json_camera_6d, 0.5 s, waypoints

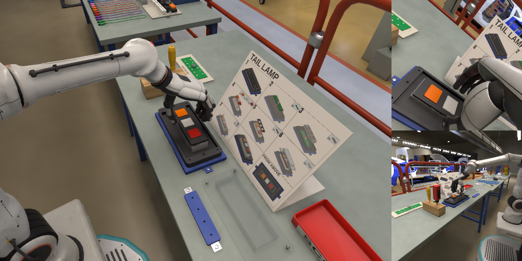R -31 -52 864, 0 70 71, 89 -32 31, 72, tips 21 20 176, 30 113 178, 6 114 178, -18 114 173, -39 117 155. Base. Camera 1533, 0 -70 -72
{"arm": {"position": [-0.031, -0.052, 0.864], "rotation": [-0.446, -0.636, 0.630, 0.895, -0.317, 0.314], "gripper": 0.072, "thumb": [0.021, 0.020, 0.176], "index": [0.030, 0.113, 0.178], "middle": [0.006, 0.114, 0.178], "ring": [-0.018, 0.114, 0.173], "little": [-0.039, 0.117, 0.155]}, "base": [0.000, 0.000, 0.000]}

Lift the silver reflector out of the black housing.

{"arm": {"position": [-0.028, -0.019, 0.895], "rotation": [-0.446, -0.640, 0.625, 0.895, -0.319, 0.312], "gripper": 0.072, "thumb": [0.021, 0.020, 0.176], "index": [0.030, 0.112, 0.178], "middle": [0.006, 0.113, 0.178], "ring": [-0.018, 0.113, 0.173], "little": [-0.039, 0.117, 0.155]}, "base": [0.000, 0.000, 0.000]}
